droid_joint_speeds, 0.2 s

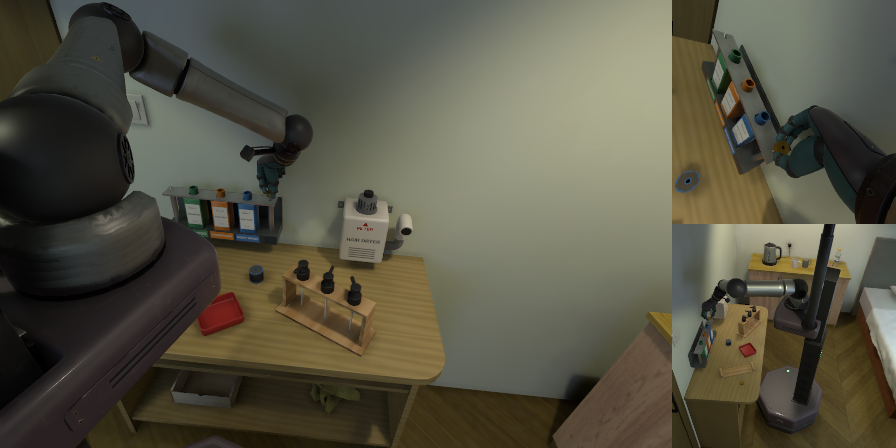R joints -40 81 -61 93 -58 -75 60, 596 100 215, 6 2 -100, 57 82 5, 15, tips 15 32 123, 23 61 124, 5 64 125, -11 43 56, -22 41 51. Torso joints 789. Base. Camera -127 -327 676, 79 25 -55, 35 -93 8

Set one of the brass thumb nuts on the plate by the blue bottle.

[0.01, 0.03, 0.03, -0.01, 0.03, 0.02, -0.03, 0.99, 0.000, 0.000, 0.000, 0.000, 0.000, 0.000, 0.000, 0.000, 0.000, 0.000, 0.000, 0.000, 0.000, 0.000, 0.000, 0.000, 0.000, 0.000, 0.00]
